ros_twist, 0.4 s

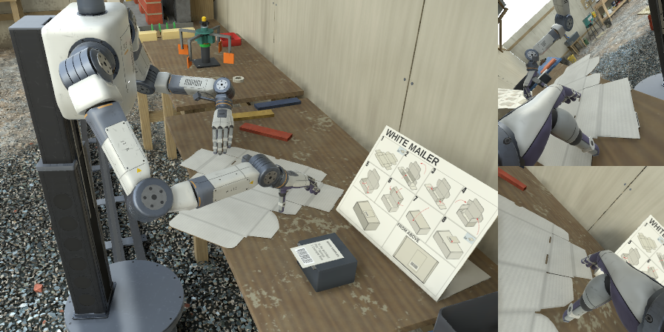R 612 -155 47, 20 14 -97, 80 56 24, 96, tips 15 -12 123, 21 106 124, 4 106 125, -13 107 122, -28 104 102. L 379 187 46, -2 -23 -97, 9 97 -23, 96, tips 15 12 123, 21 -106 124, 4 -106 125, -13 -107 122, -28 -104 102. Base. Camera 386 -1334 883, 6 85 -52, 100 -6 1

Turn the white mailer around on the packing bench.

right_twist: {linear: {x: -0.002, y: -0.001, z: -0.050}, angular: {x: 0.00, y: 0.00, z: 0.00}}
right_gripper: {position: 0.096}
right_thumb: {thumb_x: 0.000, thumb_y: 0.000, thumb_z: 0.000}
right_index: {index_x: 0.000, index_y: 0.000, index_z: 0.000}
right_middle: {middle_x: 0.000, middle_y: 0.000, middle_z: 0.000}
right_ring: {ring_x: 0.000, ring_y: 0.000, ring_z: 0.000}
right_little: {little_x: 0.000, little_y: 0.000, little_z: 0.000}
left_twist: {linear: {x: -0.005, y: -0.001, z: -0.050}, angular: {x: 0.00, y: 0.00, z: 0.00}}
left_gripper: {position: 0.096}
left_thumb: {thumb_x: 0.000, thumb_y: 0.000, thumb_z: 0.000}
left_index: {index_x: 0.000, index_y: 0.000, index_z: 0.000}
left_middle: {middle_x: 0.000, middle_y: 0.000, middle_z: 0.000}
left_ring: {ring_x: 0.000, ring_y: 0.000, ring_z: 0.000}
left_little: {little_x: 0.000, little_y: 0.000, little_z: 0.000}
cmd_vel: {linear: {x: 0.000, y: 0.000}, angular: {z: 0.000}}
